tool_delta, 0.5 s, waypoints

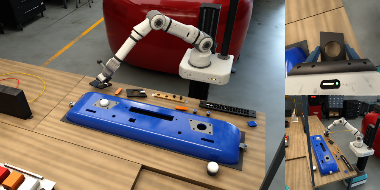R -314 1006 1424, -50 80 33, 55 0 83, 79. Base. Camera 1060, -1 62 79, 100 2 0

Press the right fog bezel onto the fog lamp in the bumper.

R440397350511500485487 B500500500
